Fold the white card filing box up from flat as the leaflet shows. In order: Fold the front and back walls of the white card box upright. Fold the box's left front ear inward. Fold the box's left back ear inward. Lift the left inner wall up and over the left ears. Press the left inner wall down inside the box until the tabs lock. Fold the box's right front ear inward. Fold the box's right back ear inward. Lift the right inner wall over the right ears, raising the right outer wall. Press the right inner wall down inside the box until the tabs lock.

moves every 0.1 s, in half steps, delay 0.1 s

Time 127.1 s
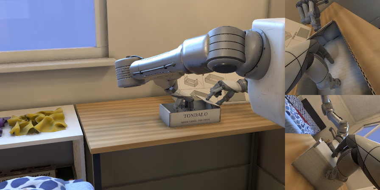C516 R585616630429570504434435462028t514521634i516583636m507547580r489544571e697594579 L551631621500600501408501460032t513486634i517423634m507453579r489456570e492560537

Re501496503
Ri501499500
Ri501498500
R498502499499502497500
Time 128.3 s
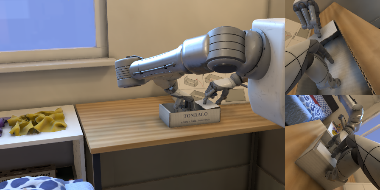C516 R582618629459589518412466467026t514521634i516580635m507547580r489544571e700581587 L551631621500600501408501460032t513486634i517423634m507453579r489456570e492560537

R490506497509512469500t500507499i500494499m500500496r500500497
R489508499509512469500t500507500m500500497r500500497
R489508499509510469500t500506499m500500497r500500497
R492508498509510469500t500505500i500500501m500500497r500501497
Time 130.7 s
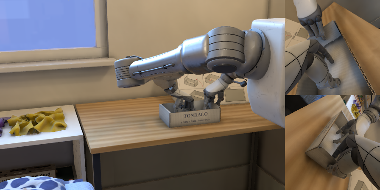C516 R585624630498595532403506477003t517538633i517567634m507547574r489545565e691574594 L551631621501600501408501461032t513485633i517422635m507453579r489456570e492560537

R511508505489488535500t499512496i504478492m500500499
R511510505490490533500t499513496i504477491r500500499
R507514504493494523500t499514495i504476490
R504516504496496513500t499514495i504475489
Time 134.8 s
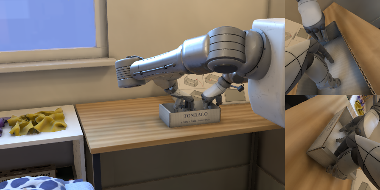C516 R583629630503594534403511479002t516532634i520550629m507550566r489547560e688577593 L551631621501600501408501461033t513486634i517421635m507453579r489456570e493560537

R521532506489490526500t504533488i502491496
R523532507489492526500t503533488
R524534510488494523500t503533488m500497500e537510485
R522538509t504533488i499493496m500497500e526508488
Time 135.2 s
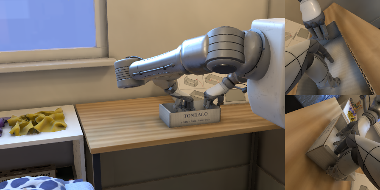C516 R583628630488594531404497474006t515529634i523549629m507552569r489547560e693578591 L551631621501600501408501461032t513484633i517419635m507453579r489456570e493561537

R519540507494500508500t504533488i498494496m500497500
R507534504497502501500t504532489m500497500
R503532499498504495500t504532489
R498532499497504492500t504531489
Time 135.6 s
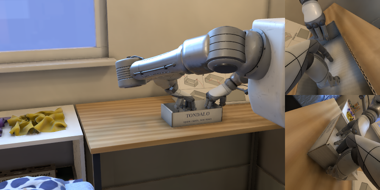C516 R586630631488594531403496474005t515530634i520550629m506553571r489547559e695577591 L552631621501600501408502461031t514480633i516414635m507453579r489456570e493561537

R498532499497504492500t503531489i501493497
R499530497497502496500t503530490m500498499r500500502
R499530497t503529490
Rt503529489m500499498
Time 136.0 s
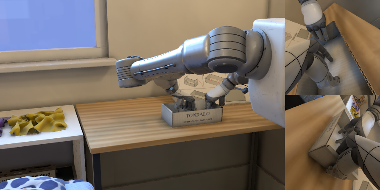C516 R586630631496594533403504477003t515531634i519551629m507551571r489547558e692577592 L552631621501600501408502461031t514481633i516414635m507453579r489456570e493561537

Rt503529489
R499526497t503526491i501495498
R496512498t502522494i500499500
R496496498t502518495i500503501
R495484497t501515496i499505502
R496476498t501513497i499505502
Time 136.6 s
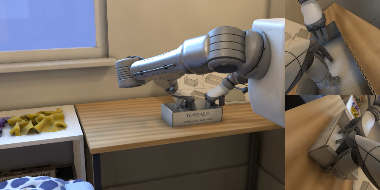C516 R586630631496595532403504477004t515531634i519552630m507551570r489547559e692576592 L552631621501600501408502461031t514480633i516414635m507453579r489456570e493561537

R500470500497498510500t501512497
R506474501496496516500t501509498i500502500
R513486502493492523500t501507499i500502501m500498499r500499501
R513494504491490527500t500505499
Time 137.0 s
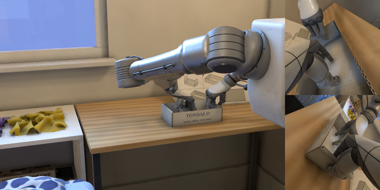C516 R586626631491595530403498476006t516532634i518559633m507550569r489547560e695575592 L552631621501600501408502461031t514480633i516413635m507453579r489456570e492560537

R509498504495494520500t500503499i499500500m500498501r500499502
Rt500503500m500499503r500499503
Rt499502500m500499503r500499503
Rt499502500m500500503
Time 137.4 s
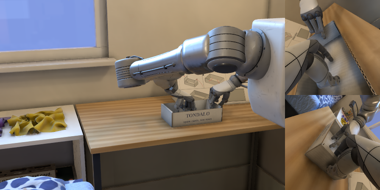C516 R588624631476594526405484471004t516535634i517563634m507548570r489545562e701576590 L552631621501600501408502461031t514480633i516413635m507453579r489456570e492560537

Rt499502500m500500502r500500501
Rt499502500r500500501
R500502500t499502499
R502504501t499502499
Rt499502499
Rt499501500
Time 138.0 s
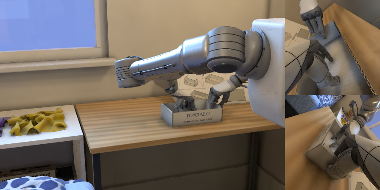C516 R588625631477594526405484472004t516536634i517564634m507547573r489545565e701576590 L552631621501600501408502461031t514480633i516413635m507453579r489456570e493560537

Rt499501500
Rt499501500i501496499
Rt498506498i502487496
Rt499514495i504476490
R502502501499500502500t500524490i506468483m500500498r500500498
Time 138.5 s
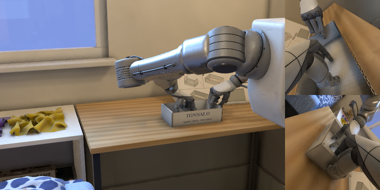C516 R588625631477594526405484472000t516538633i518560634m507548573r489545565e701576590 L552631621501600501408502461031t514480633i516413635m507453579r489456570e493560537

R502502501t500524490i503470482m500500497r500501497
R503506499499498502500t500524491i501471483m500500497
R502512501t500524491i504471483m500501497r500501498
R504520502t500524491r500501498
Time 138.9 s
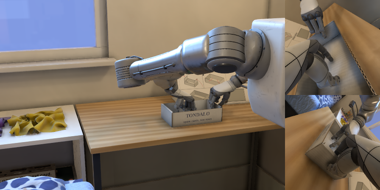C516 R588625631475594525406483471000t517539633i519558633m507548570r489546562e701576590 L552631621501600501408502461031t514480633i516413635m507453579r489456570e493560537

R504528502t500524490
R502534501t500523491i505473485m500500499
R502538501t503529487i504476488
R502544501t503529487
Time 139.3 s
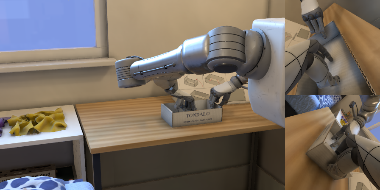C516 R588625631474593526406482471000t517539633i519558633m507549568r489547560e701576590 L552631621501600501408502461031t514479633i516413636m507453579r489456570e493561537

R502548501t503529487
R500552500498502495500t503529487
R499554502498502490500t503528487
R497554501499504488500t503528487
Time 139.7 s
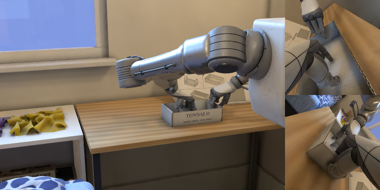C516 R588626631477593527405484472000t517539633i518558633m507550567r489547560e700577590 L552631621501600502408502461031t514480633i516413635m507453579r489456570e493561537

R496554498500504487500t503529487
R498554499499504488500t503529488
R500552500t503529488
R500550500497500496500t503529488
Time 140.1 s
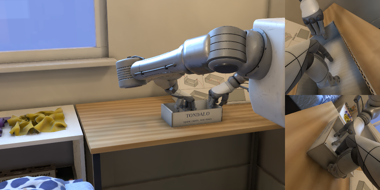C516 R588627631484594529404491474000t517539633i518558633m507550565r489547560e698576591 L552631621501600502408502461031t514480633i516413635m507453579r489456570e493561537

Rt503529488
Rt503530487
R502542501t503530487
R502530501t503530487
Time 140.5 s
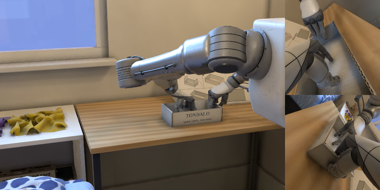C516 R588627631485595529404492474000t517538633i518557633m507549565r489547560e698576591 L552631621501600502408502461031t514480633i516413635m507453579r489456570e493561537

R502520501t503530487
R502510501t503530487 L494530495498500499500
R502506501t501515495i502487495m500500501
R502504501501500498500t500499500i500499500m500501499
